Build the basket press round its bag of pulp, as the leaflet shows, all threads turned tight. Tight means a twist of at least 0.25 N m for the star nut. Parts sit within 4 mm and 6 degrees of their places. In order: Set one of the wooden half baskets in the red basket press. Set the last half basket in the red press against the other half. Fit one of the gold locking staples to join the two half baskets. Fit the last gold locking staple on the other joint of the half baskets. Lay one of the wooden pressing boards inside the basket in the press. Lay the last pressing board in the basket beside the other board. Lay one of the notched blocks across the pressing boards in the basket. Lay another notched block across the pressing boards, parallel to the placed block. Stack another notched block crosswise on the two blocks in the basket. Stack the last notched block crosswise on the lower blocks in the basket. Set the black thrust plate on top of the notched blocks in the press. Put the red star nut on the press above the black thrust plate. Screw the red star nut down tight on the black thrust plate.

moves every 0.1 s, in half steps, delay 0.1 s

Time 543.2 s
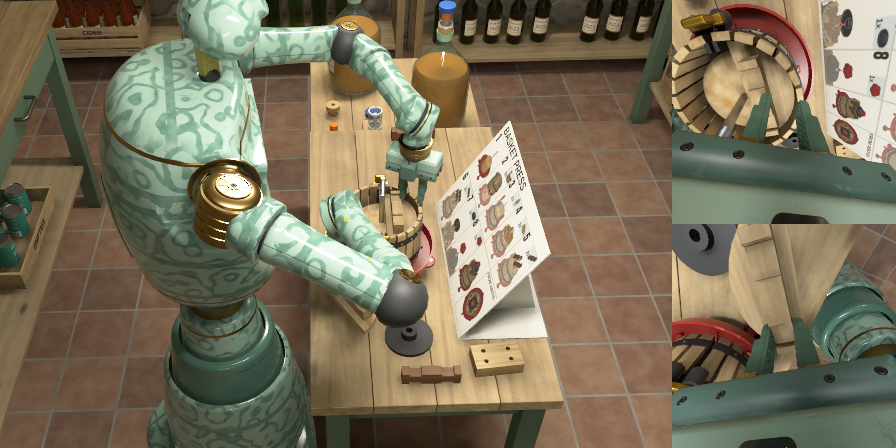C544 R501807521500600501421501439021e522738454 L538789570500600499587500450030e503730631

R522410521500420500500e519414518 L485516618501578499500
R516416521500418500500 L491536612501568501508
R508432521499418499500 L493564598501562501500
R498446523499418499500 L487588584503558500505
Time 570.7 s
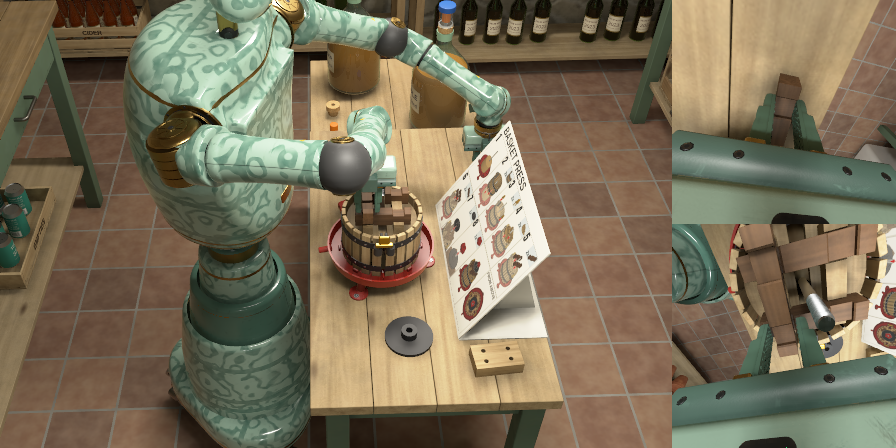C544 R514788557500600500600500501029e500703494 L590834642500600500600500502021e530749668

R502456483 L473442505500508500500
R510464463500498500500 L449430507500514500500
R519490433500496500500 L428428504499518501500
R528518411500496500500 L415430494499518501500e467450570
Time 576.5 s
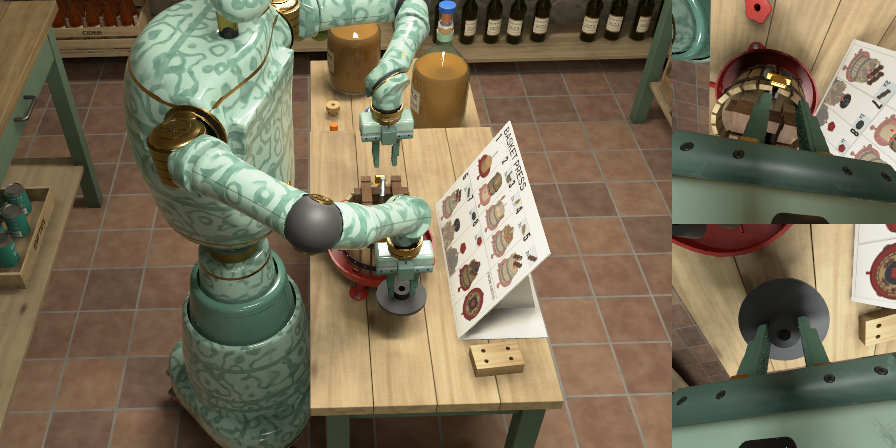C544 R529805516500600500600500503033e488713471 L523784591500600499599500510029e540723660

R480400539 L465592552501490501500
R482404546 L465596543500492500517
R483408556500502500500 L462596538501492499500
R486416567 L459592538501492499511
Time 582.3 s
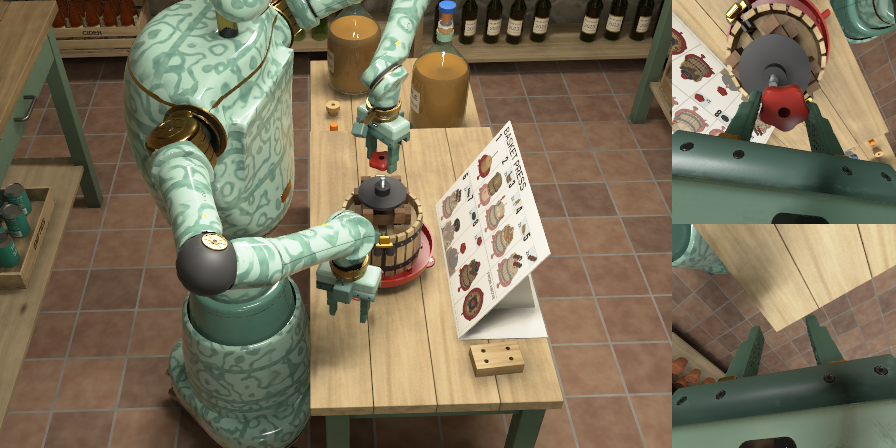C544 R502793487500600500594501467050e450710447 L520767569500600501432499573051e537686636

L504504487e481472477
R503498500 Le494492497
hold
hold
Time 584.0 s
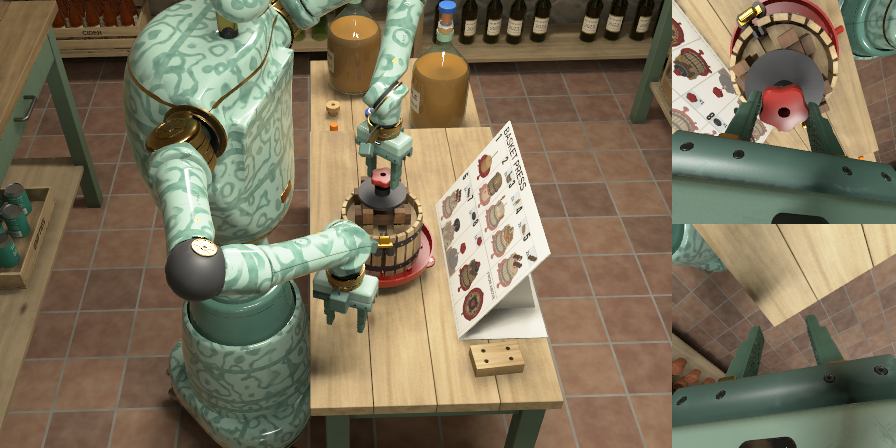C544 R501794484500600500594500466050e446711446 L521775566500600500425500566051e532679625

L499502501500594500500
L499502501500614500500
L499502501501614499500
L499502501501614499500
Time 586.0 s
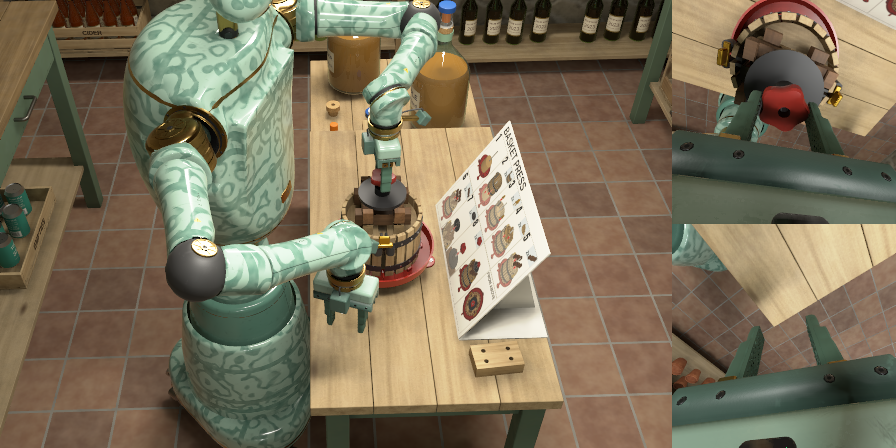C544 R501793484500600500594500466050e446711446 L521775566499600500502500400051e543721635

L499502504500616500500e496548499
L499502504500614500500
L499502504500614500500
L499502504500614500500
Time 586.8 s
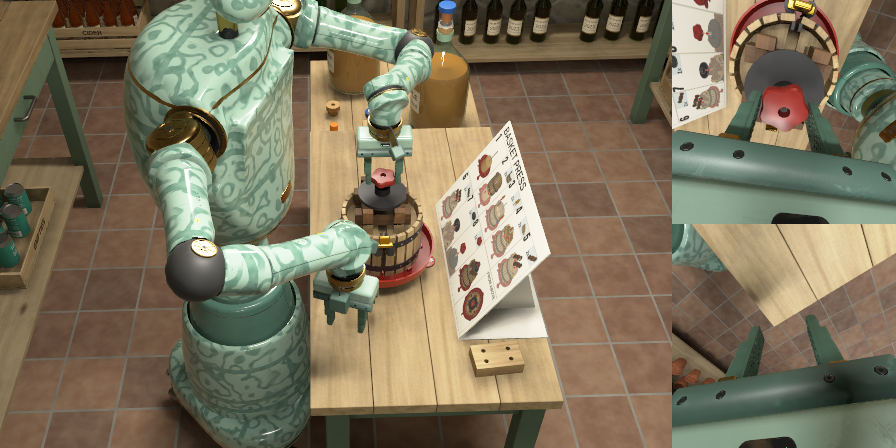C544 R501793484500600500594500466050e446711446 L521775566500600500400500510051e540738633

L499504504501608499500
L499502504501568499500
hold
hold
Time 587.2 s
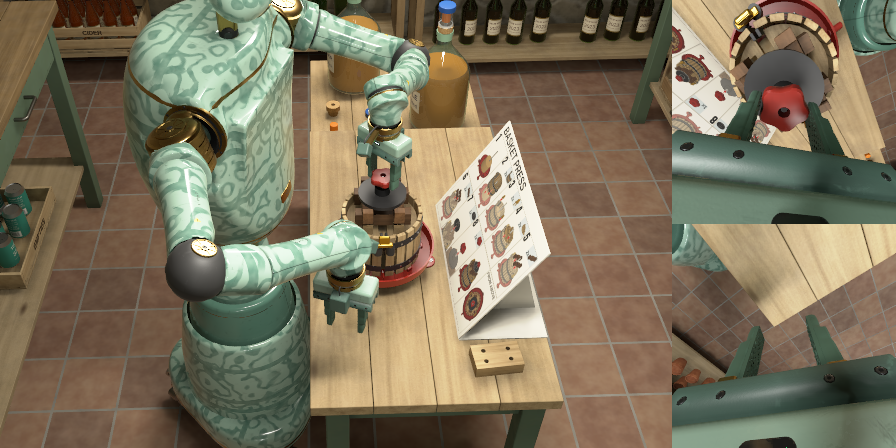C544 R501794484500600500594500466050e446711446 L521775566500600500431500572051e539743632

hold
L499504504500502500519
hold
L499504504501500499500
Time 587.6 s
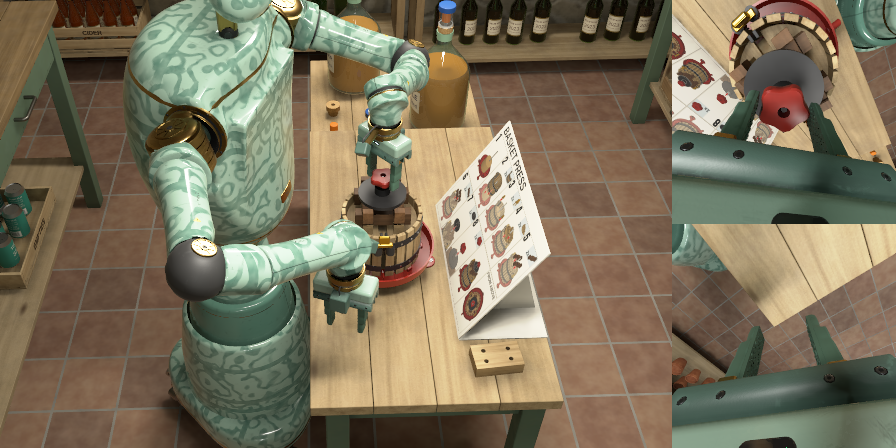C544 R501793484500600500594500466050e446711446 L521775566499600500433500574069e539743632

hold
L499498499500474500500
L499498499500430500500
L500498500499398499500
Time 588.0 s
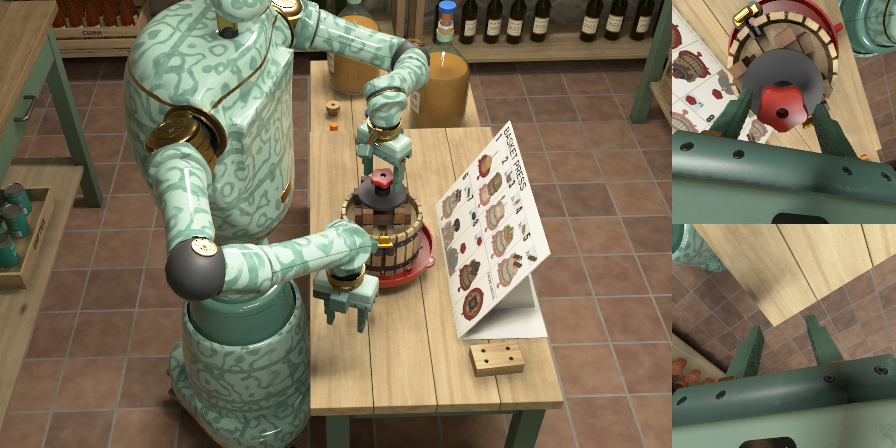C544 R501793484500600500594500466050e446711446 L521776566500600500422500563070e539743633

L500500500499390499500e510466510
L500500500497388500500
L499498501499388501500
L499498501500390500500
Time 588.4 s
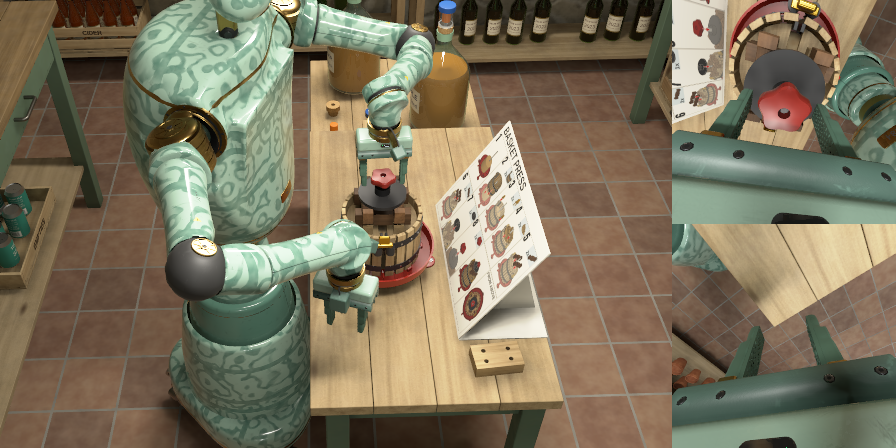C544 R501793484500600500594500466050e446711446 L521776566500600500401500484070e541735634

L500498500500390500500e506464503
L500498500499388499500
L500500500499388499500
L499500501499390501500
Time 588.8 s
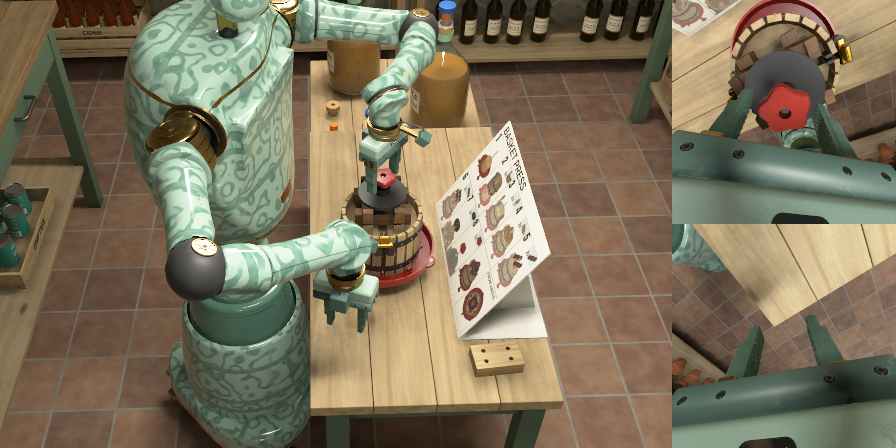C544 R501793484500600500594500466050e446711446 L521776566500600500446500416070e543726635

L499498501499388501500
L500498500500386500500e501464499
L499498499500390500500
L497498500500388500500
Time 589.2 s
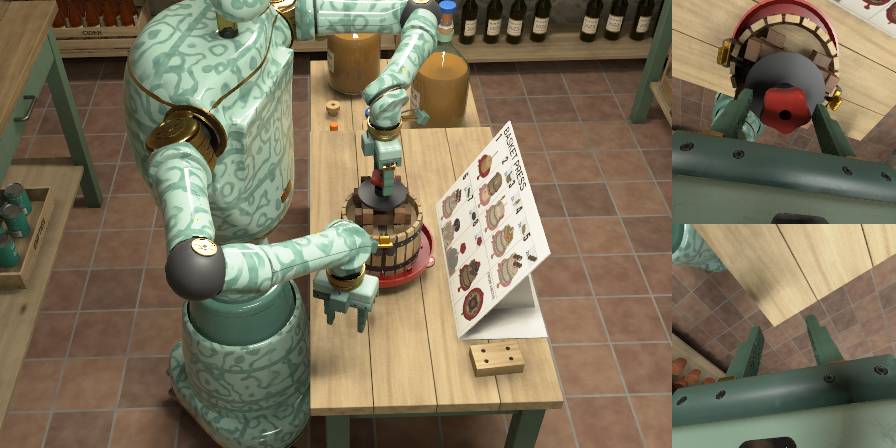C544 R501793484500600500594500466050e446711446 L521776566500600500528500404070e543717635

L499498501500388500500
L499498501499388501500
L500498500497390500500
L500498500499388499500e494464495
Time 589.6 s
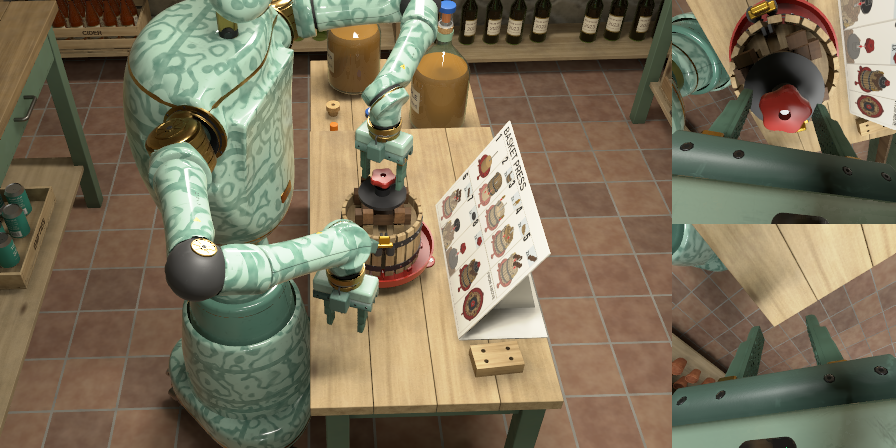C544 R501793484500600500594500466050e446711446 L521775566500600500591500458070e542708634

L500498500500388500500
L500500500499388501500
L499500501499388501500
L499498501499388501500
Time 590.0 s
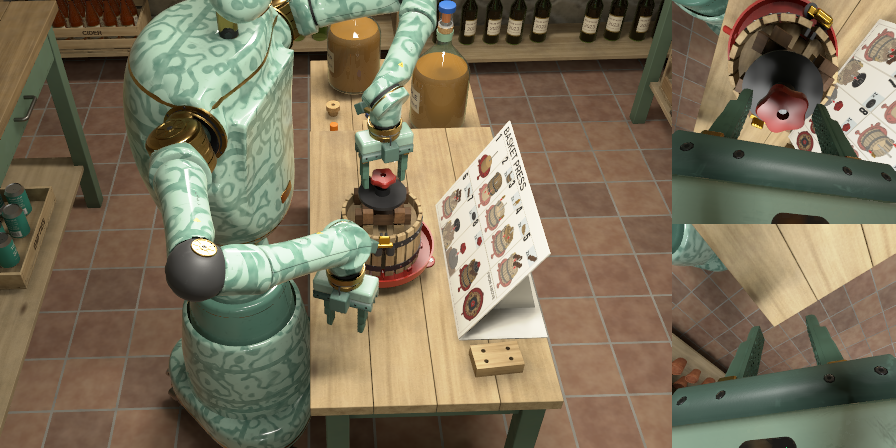C544 R501793484500600500594500466050e446711446 L521776566500600500592500540070e541700633

L499498499500388500500
L499498499500388500500
L500498500500388500500
L499498501497388500500
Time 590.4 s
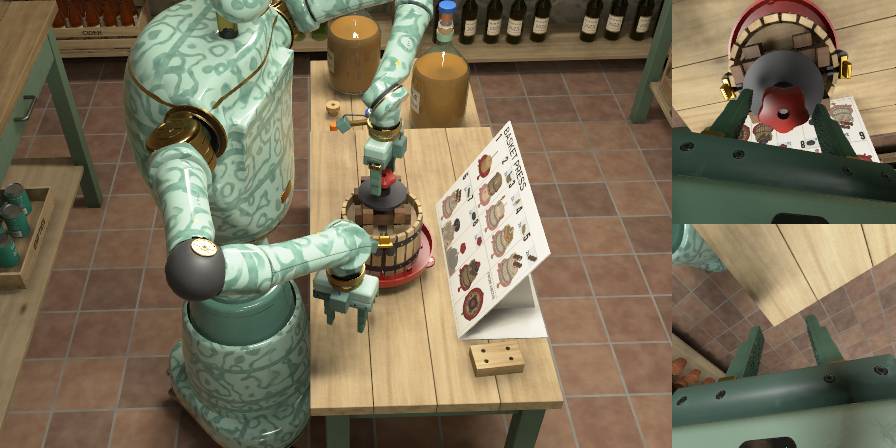C544 R501793484500600500594500466050e446711446 L521776566500600500531500595070e538690630

L499498501497388500500
L499498501499388501500e478464482
L500498500500388500500
L500500500500406500500
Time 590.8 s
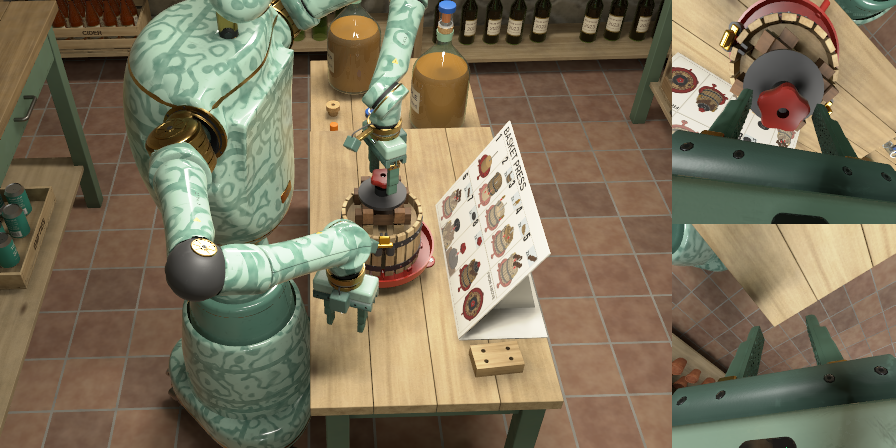C544 R501793484500600500594500466050e446711446 L521776566500600500449500586070e533681626

L497500500500440500500e477468481
L499498501500468500460e478472482
L500498500500488500460
L500500500500498500460
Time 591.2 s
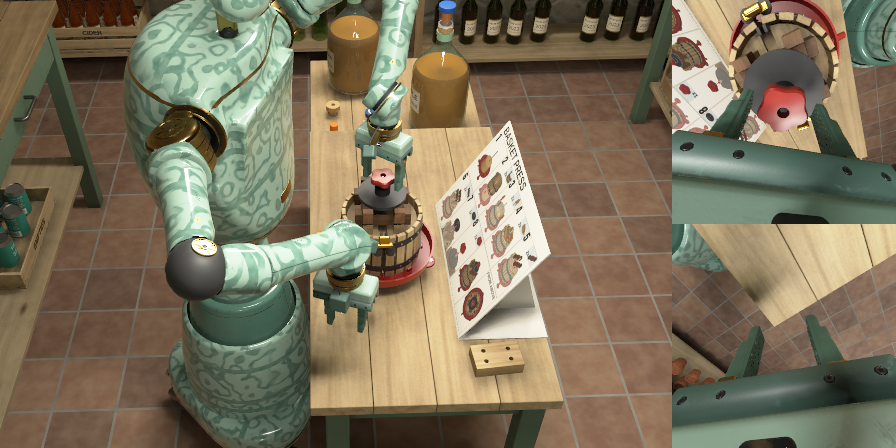C544 R501793484500600500594500466050e446711446 L521775566500600500419500558054e528674621

L499500501500500500490
L499500501500528500490
L499500501500574500490
L499500501500604500500
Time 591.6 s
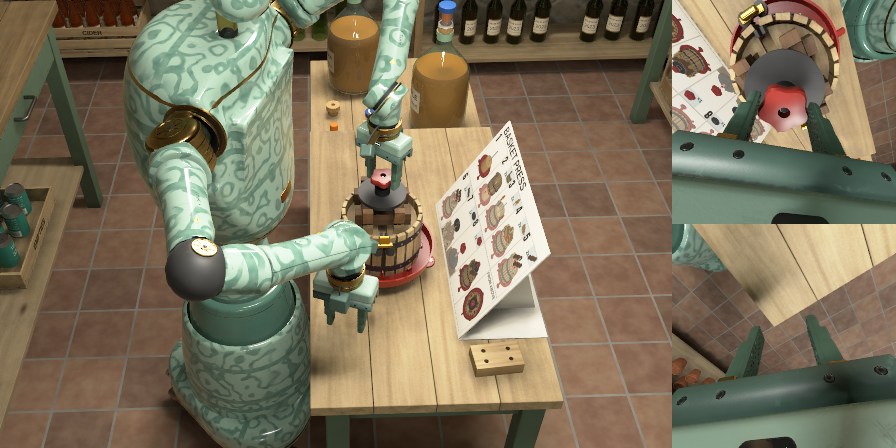C544 R501793484500600500594500466050e446711446 L521775566500600500428500570053e528674622

L499500501500614500500
L499500501500614500500
L499502501501614501500
L497502503503614500500
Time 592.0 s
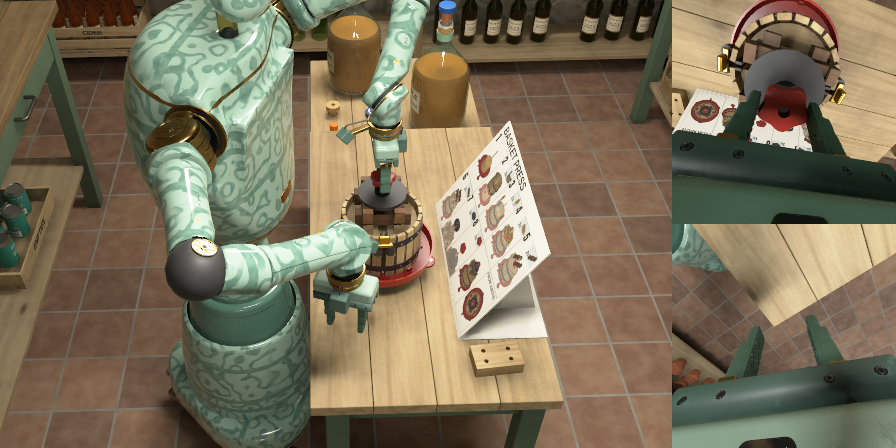C544 R501793484500600500594500466050e446711446 L521775566500600500505500600053e535683627

L497502503501614499500
L497502503503614500500
L499502504503614500500
L499502504501614499500
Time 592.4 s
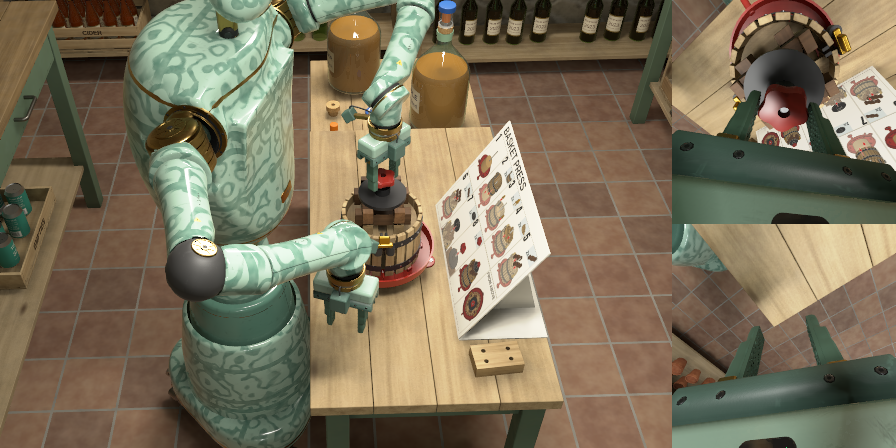C544 R501793484500600500594500466050e446711446 L521775566500600499580501561053e539693631

L499502504501614499500
L499502504503614497500
L499502504503614497500
L499502504501616499500
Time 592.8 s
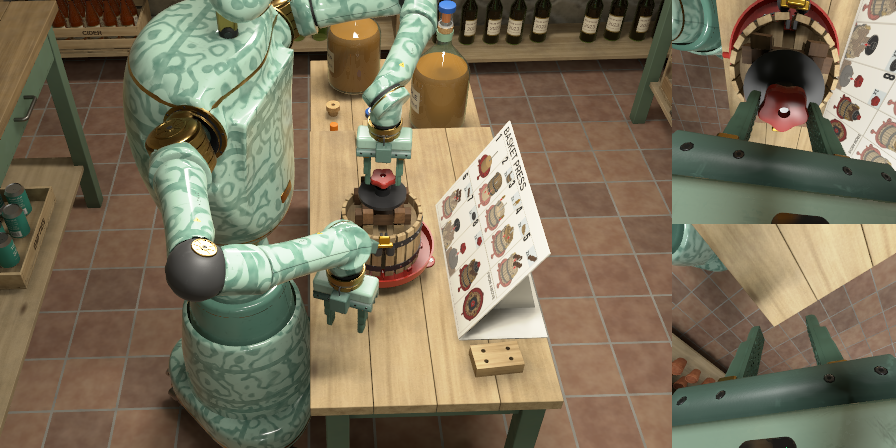C544 R501793484500600500594500466050e446711446 L521775566499600499598500479053e541702633

L499502504501614499500
L502502504501614499500e506546505
L502502504501614499500
L500502503501614499500
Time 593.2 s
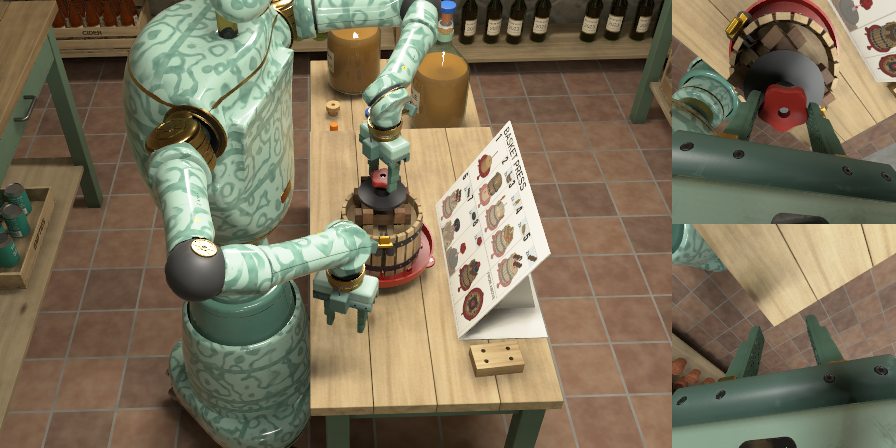C544 R501793484500600500594500466050e446711446 L521775566499600500547500412053e543711635

L500502503501614499500
L500502503500614500500
L500502503500614500500
L500502503500616500500e497546500
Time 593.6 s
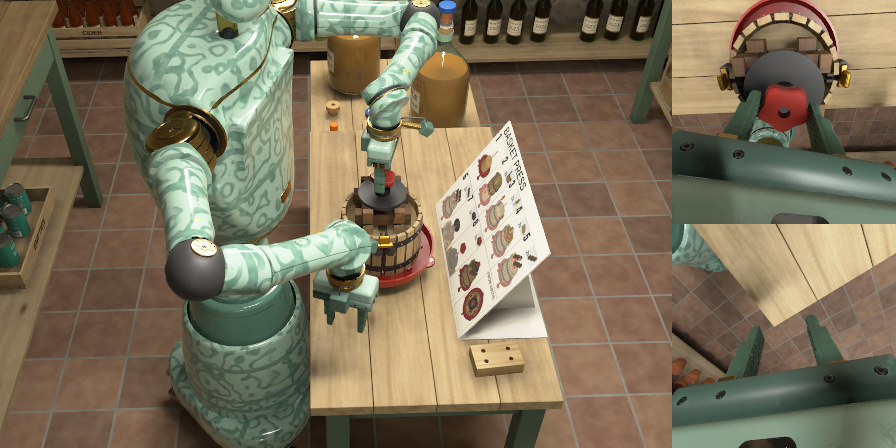C544 R501793484500600500594500466050e446711446 L521775566500600500464500407053e543719635

L500502503500616500500
L500502503501614499500
L500502503501614499500e493546496
L500502503501612499500
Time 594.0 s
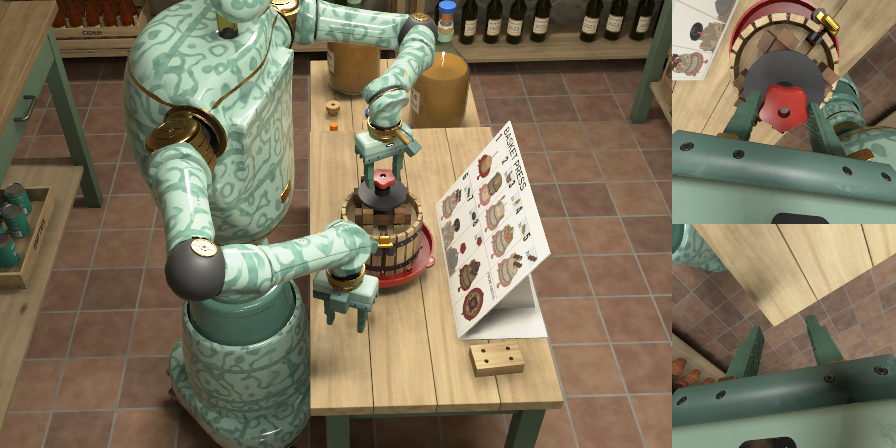C544 R501793484500600500594500466050e446711446 L521775566500600500405500467053e542728635

L500502503501616499500
L499502501501616499500
L499502501501614499500e488544492
L499502501500588500500
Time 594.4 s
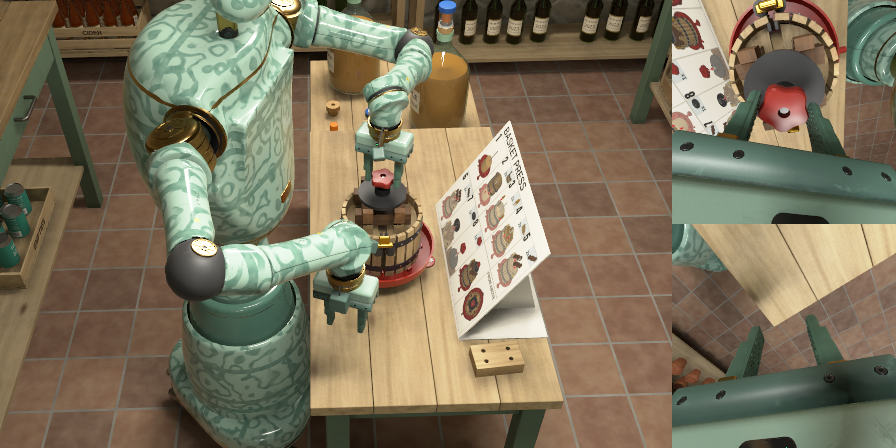C544 R501793484500600500594500466050e446711446 L521775566500600500414500551053e541737634

L499502501500542500500
L499502501500512500500
hold
hold
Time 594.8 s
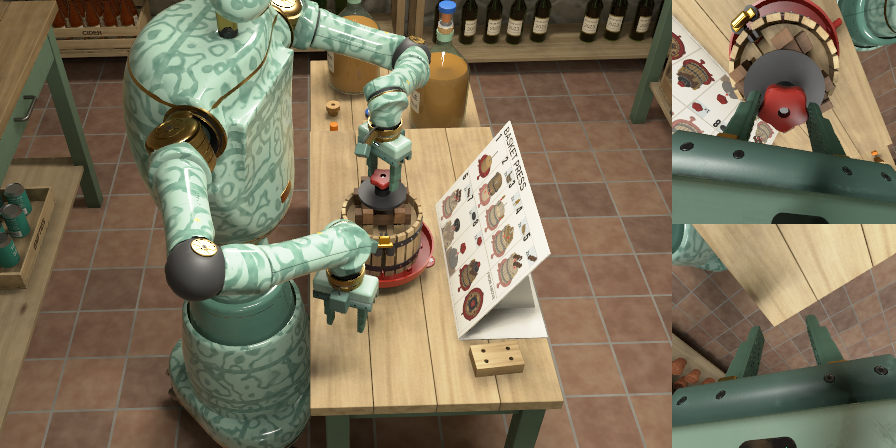C544 R501793484500600500594500466050e446711446 L521775566500600500433500574053e539741633

L499502501500498500517
hold
hold
hold
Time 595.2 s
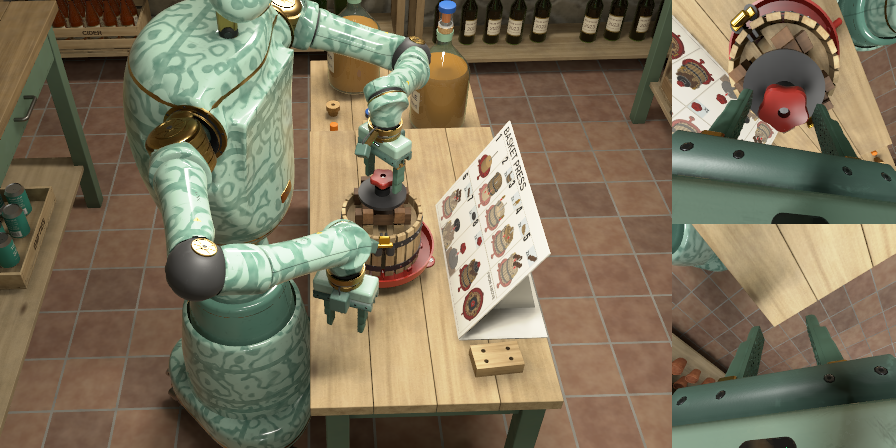C544 R501793484500600500594500466050e446711446 L521776566500600500433500574070e539742633

L499500501500474500500
L499500501500430500500
L500498500499398499500
L500498500499388499500e510462507
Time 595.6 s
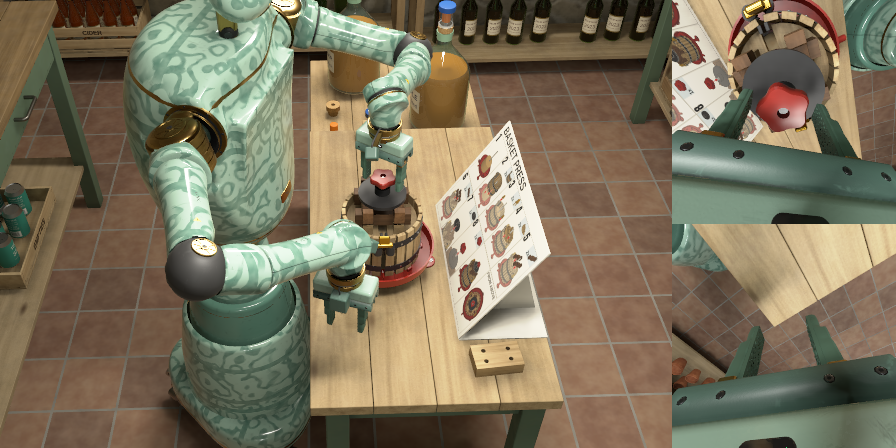C544 R501793484500600500594500466050e446711446 L521776566500600500411500546070e540739634

L499498501500388500500
L499498501499390501500
L500498500497390500500
L500498500500388500500e504466501
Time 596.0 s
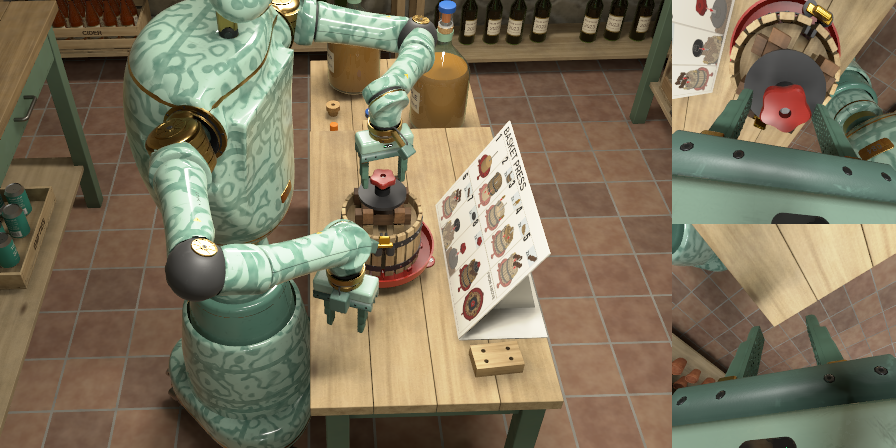C544 R501793484500600500594500466050e446711446 L521776566500600500407500464070e542730635

L499498501500388500500
L497500500500388500500
L500500500500388500500
L500498500499388499500
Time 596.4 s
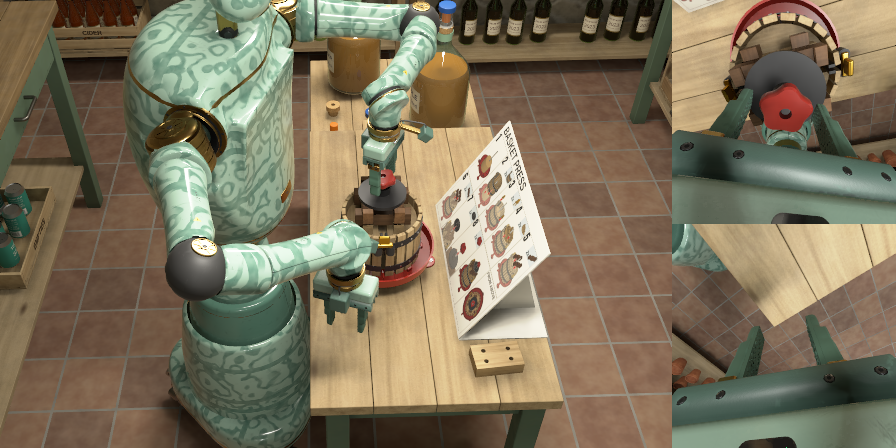C544 R501793484500600500594500466050e446711446 L521776566500600500465500406070e543722635

L499498501499388499500
L497498500499390501500
L500498500499388501500e497468494
L500498500500390500500
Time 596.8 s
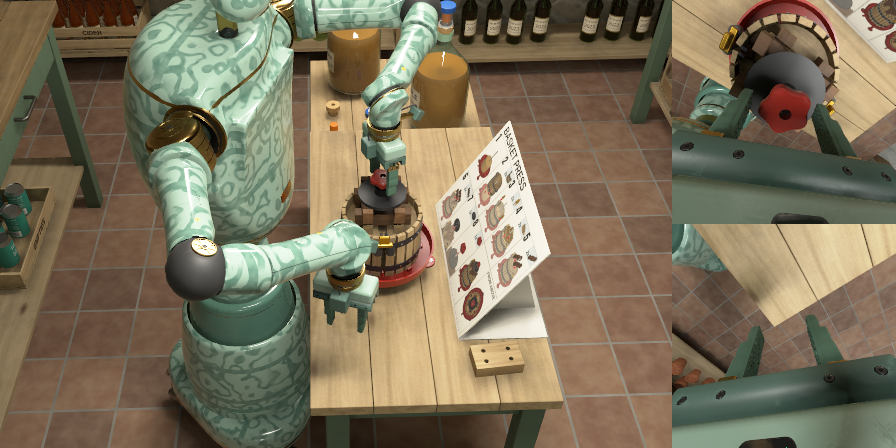C544 R501793484500600500594500466050e446711446 L521776566500600500547500412070e543712635

L499498501500388500500
L499498501499390501500
L497498500497388500500
L500500500500388500500
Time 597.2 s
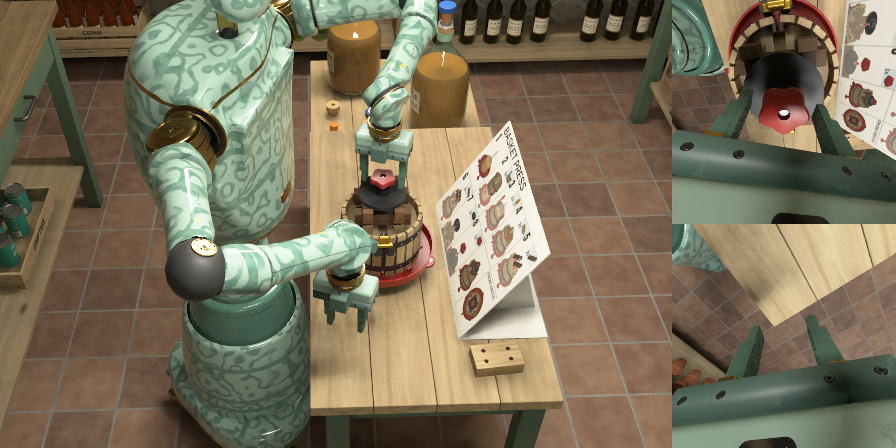C544 R501793484500600500594500466050e446711446 L521776566500600500597500477070e542704634

L500500500500388500500
L499498499500390500500
L499498501499388501500
L499498501497388500500
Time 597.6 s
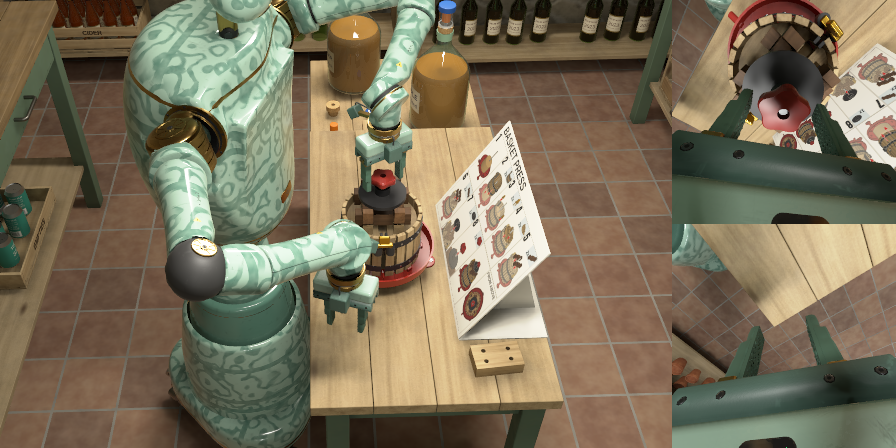C544 R501793484500600500594500466050e446711446 L521776566500600500582500558070e539695631

L500498500499388499500e485466486
L500498500500390500500
L500498500499388501500
L497498500499388501500
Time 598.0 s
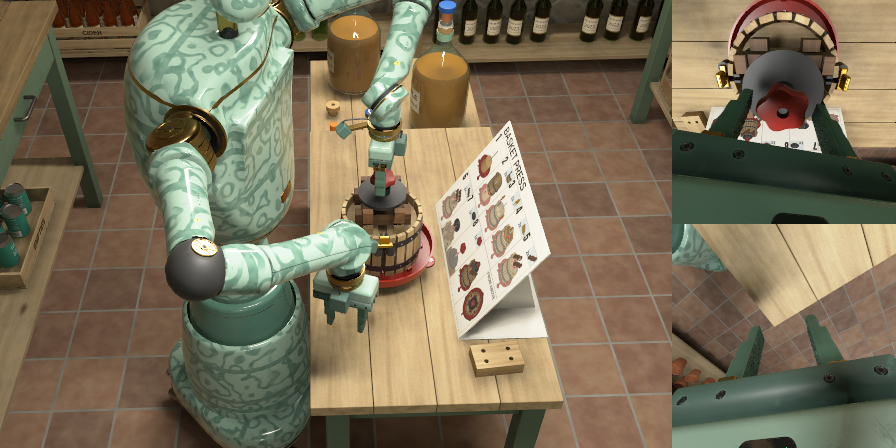C544 R501793484500600500594500466050e446711446 L521776566500600500510500599070e536687628

L497498500499390501500
L500498500500388500500
L500500500499406499500
L500500500499438499500
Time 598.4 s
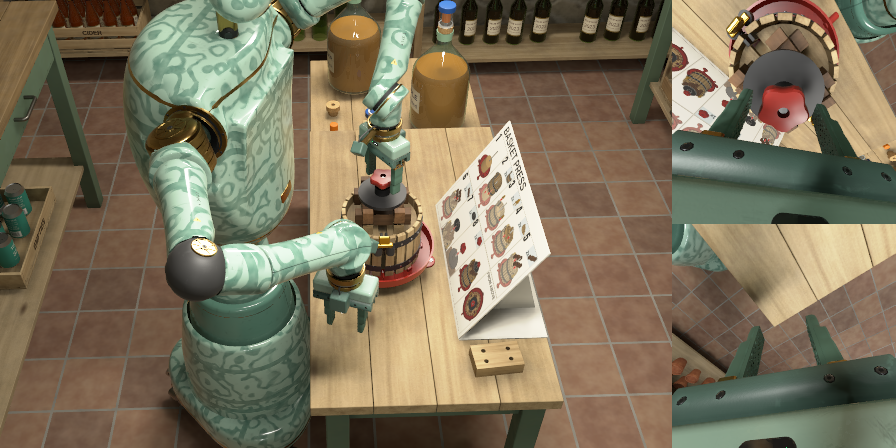C544 R501793484500600500594500466050e446711446 L521776566500600500433500574070e530677623

L499498501500468500460
L499498501500488500460
L500500500500498500460
L499500501500502500490
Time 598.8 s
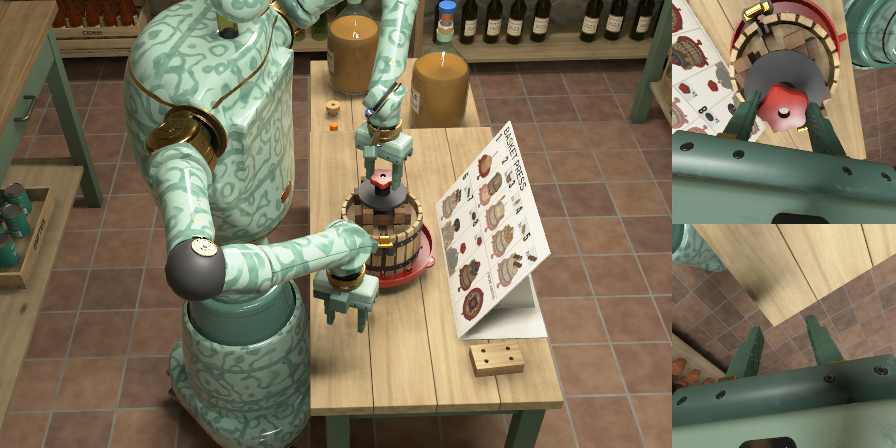C544 R501793484500600500594500466050e446711446 L521776566500600500418500558053e528674621

L499500501500528500490
L499500501500572500490
L499500501500604500500
L499500501500614500500
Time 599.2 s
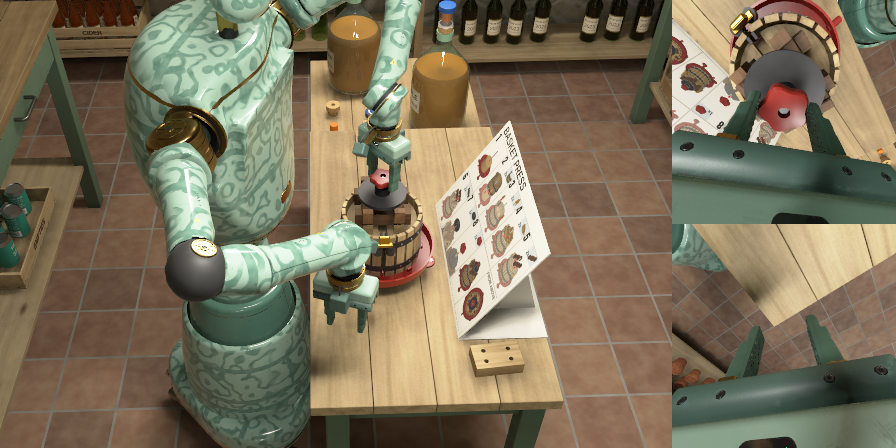C544 R501793484500600500594500466050e446711446 L521776566500600500444500583053e530677623

L499500501501614501500
L499500501503614500500
L499500501501614499500
L500500503501616499500
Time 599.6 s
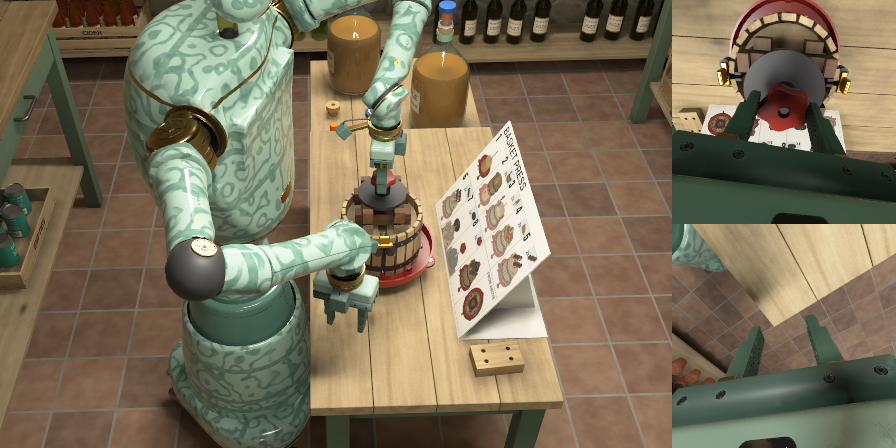C544 R501793484500600500594500466050e446711446 L521776566500600499527501596053e536686628

L499500504503614500500
L499500504501614499500
L499500504501614499500
L499502504501614499500
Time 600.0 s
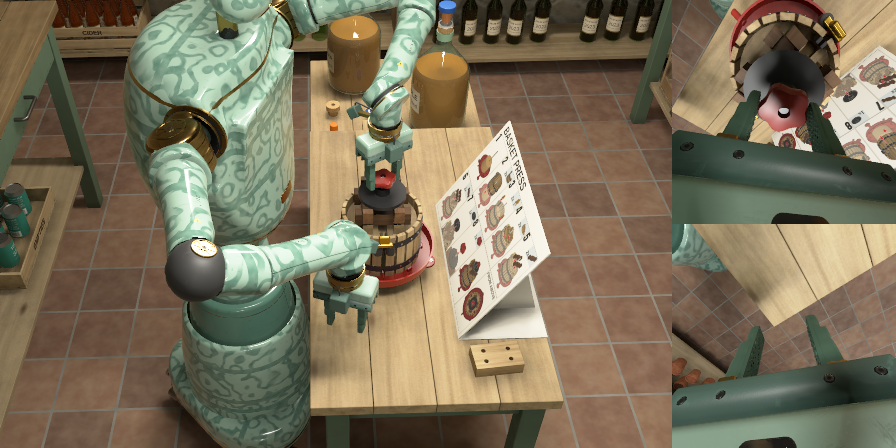C544 R501793484500600500594500466050e446711446 L521776566500600499591501542053e540696632

L499502504501614499500
L500502503503614497500
L500502503503614497500
L500502503501614499500
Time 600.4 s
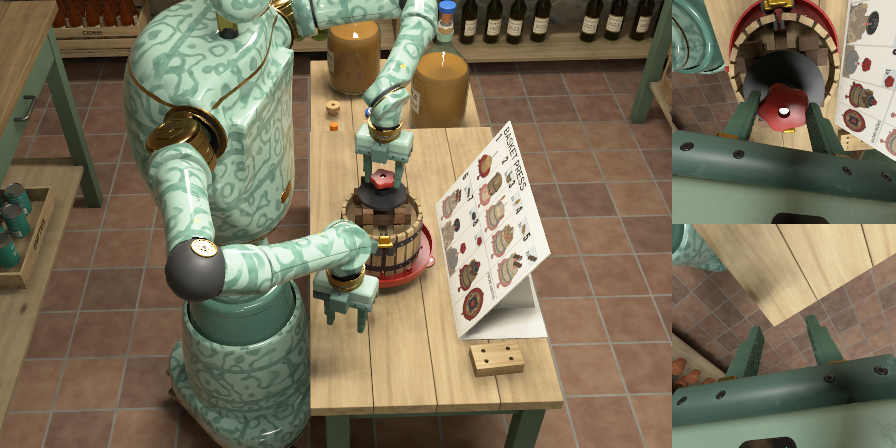C544 R501793484500600500594500466050e446711446 L521776566499600500591501458053e542704634

L500502503501614499500
L500502503501616499500
L500502503500614500500e503546506
L500502503500614500500
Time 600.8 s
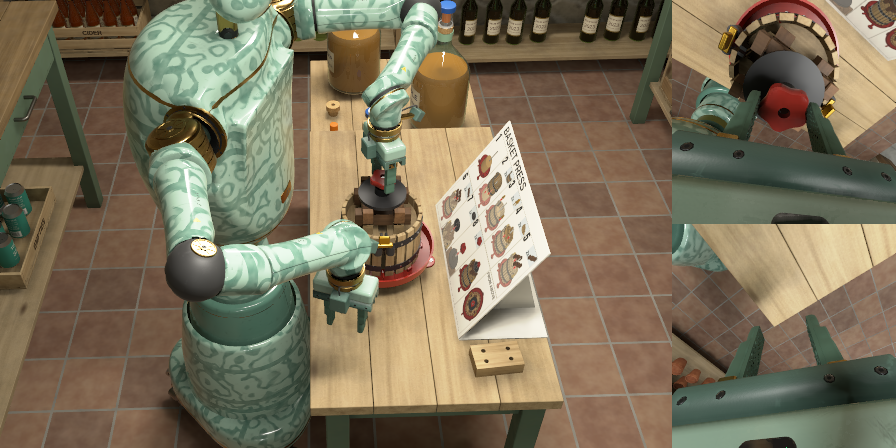C544 R501793484500600500594500466050e446711446 L521776566500600500526500404053e543712634

L500502503500612500500
L500502503500614500500
L500502503500614500500
L500502503501616499500e496546499
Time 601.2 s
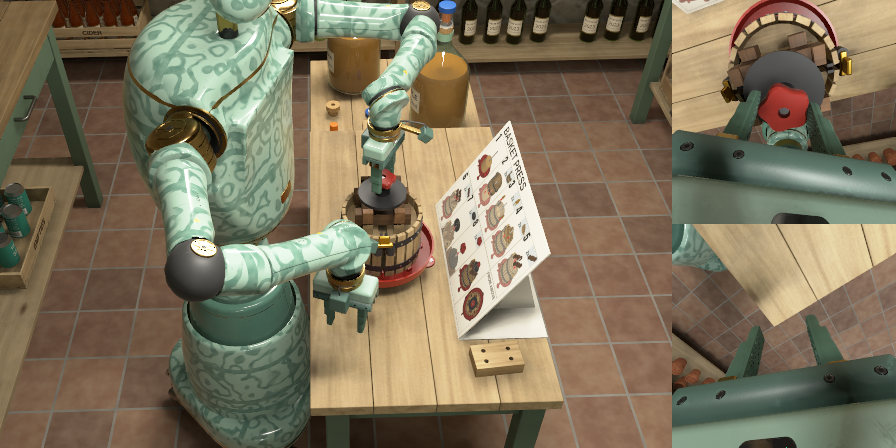C544 R501793484500600500594500466050e446711446 L521776566500600500444500417053e543721635

L500502503501614499500
L500502503501616499500
L500502503501614499500
L500502503501614499500e491544495
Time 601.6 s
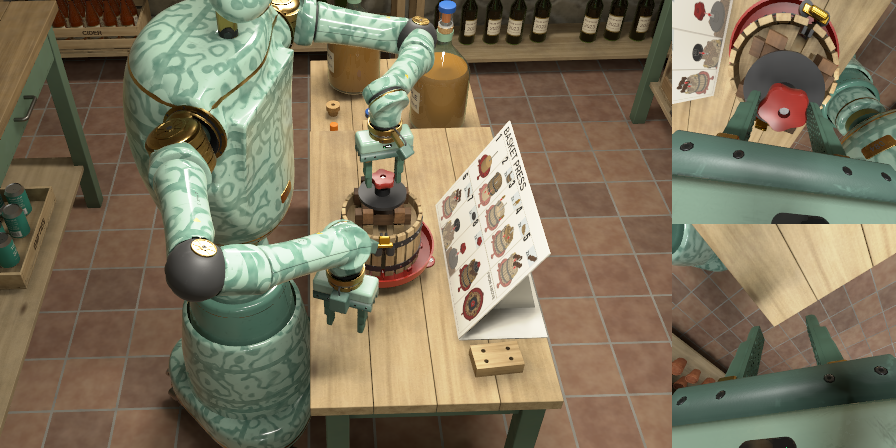C544 R501793484500600500594500466050e446711446 L521776566500600500401500489053e542730635

L500502503501614499500
L500502503501614499500
L500502503500588500500
L500502503500542500500
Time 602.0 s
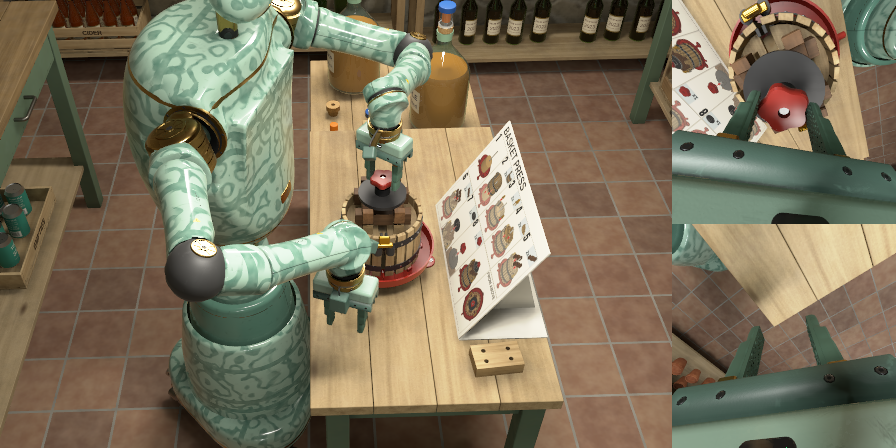C544 R501793484500600500594500466050e446711446 L521776566500600500425500567053e540739634

hold
hold
L500502503500500500517
hold
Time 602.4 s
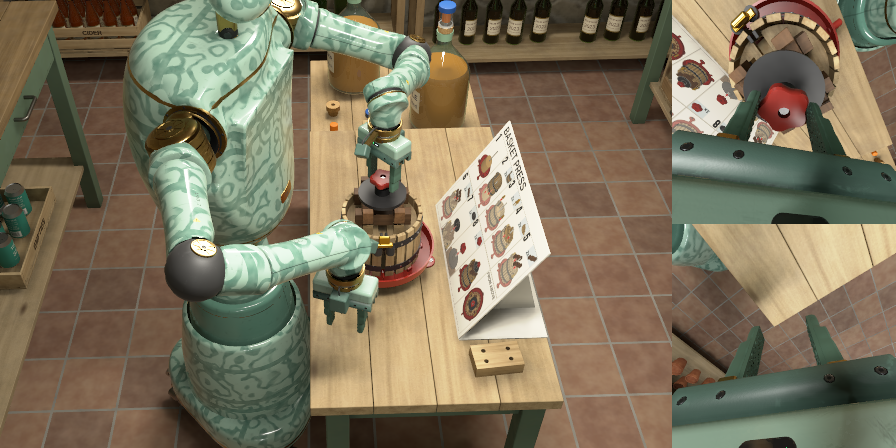C544 R501793484500600500594500466050e446711446 L521776566500600500433500574054e540741633

hold
hold
L497498500500492500500
L497498500500452500500e503488500
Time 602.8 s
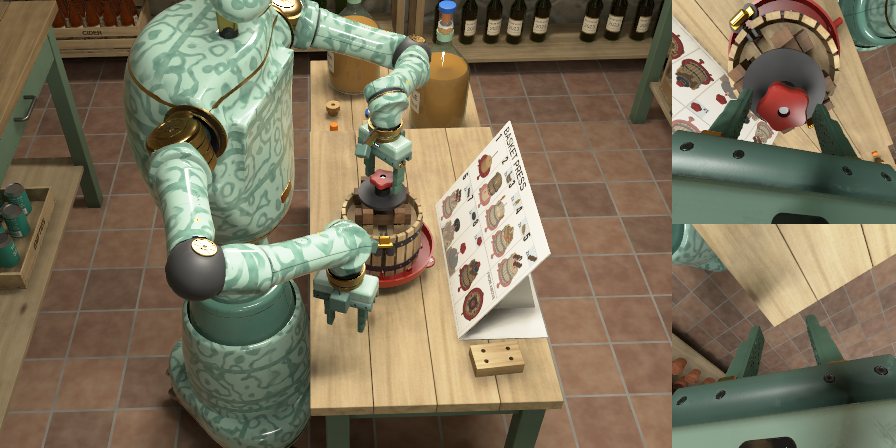C544 R501793484500600500594500466050e446711446 L521776566500600500432500574070e540741634

L500500500500410500500
L500500500500392500500
L497498500499388499500
L499498501499388499500e507462504
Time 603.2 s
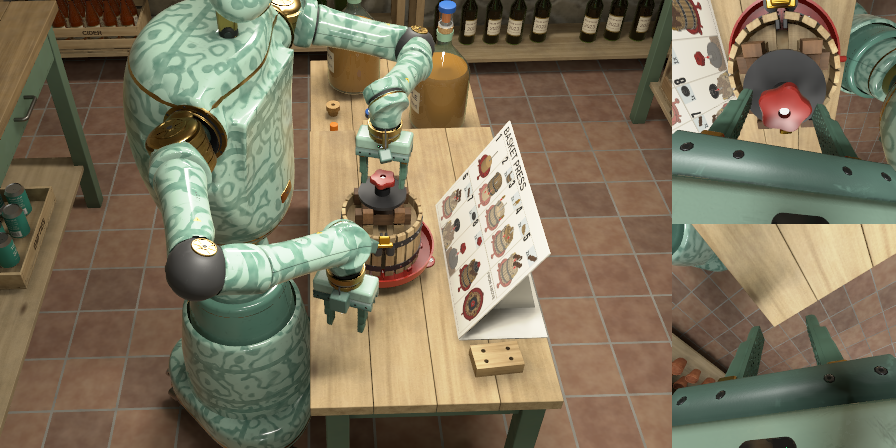C544 R501793484500600500594500466050e446711446 L521776566500600500401500517070e541736634

L500498500500388500500
L500498500499388501500
L499498501497388500500
L499498501500390500500
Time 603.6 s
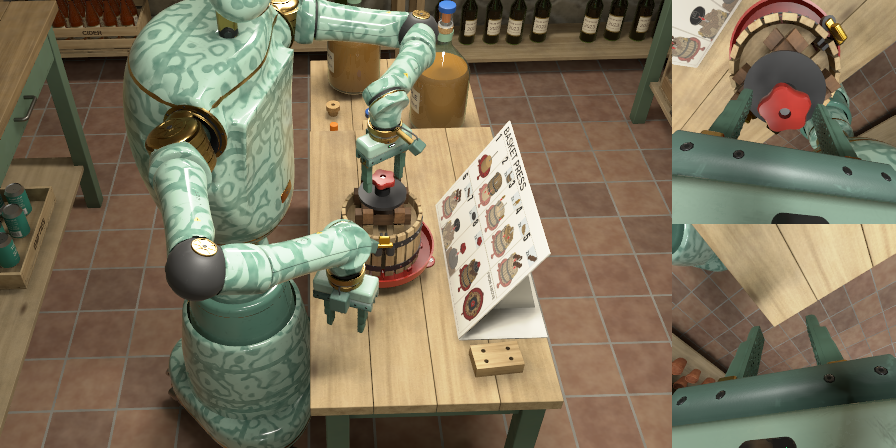C544 R501793484500600500594500466050e446711446 L521776566500600500423500436070e543727635

L499498501500390500500e503466500
L499500499500390500500
L500500500500388500500
L500498500500388500500
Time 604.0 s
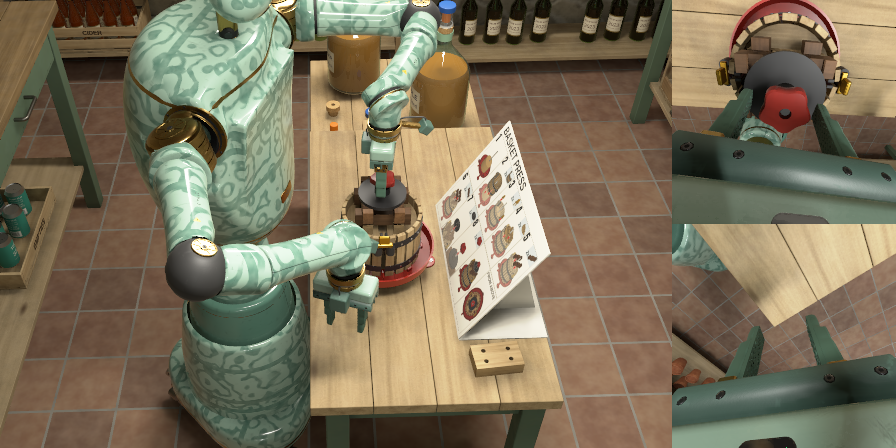C544 R501793484500600500594500466050e446711446 L521776566500600500496500400070e543719635

L499498501497388500500
L499498501499388499500
L499498501500390500500
L500498500499388501500e494468492
